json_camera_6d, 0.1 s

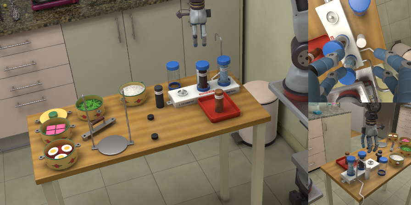R 193 -268 2003, 10 82 56, 1 -56 83, 49, tips 19 -32 147, 18 32 147, -18 32 147, -18 -32 147. Camera 2006, -10 -82 -56
{"arm": {"position": [0.193, -0.268, 2.003], "rotation": [-0.995, 0.074, 0.065, 0.012, -0.561, 0.828], "gripper": 0.049, "thumb": [0.019, -0.032, 0.147], "index": [0.018, 0.032, 0.147], "middle": [-0.018, 0.032, 0.147], "ring": [-0.018, -0.032, 0.147]}}

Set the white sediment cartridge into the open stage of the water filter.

{"arm": {"position": [0.194, -0.253, 2.016], "rotation": [-0.980, -0.020, 0.200, 0.176, -0.565, 0.806], "gripper": 0.049, "thumb": [0.019, -0.033, 0.147], "index": [0.018, 0.032, 0.147], "middle": [-0.018, 0.032, 0.147], "ring": [-0.018, -0.032, 0.147]}}
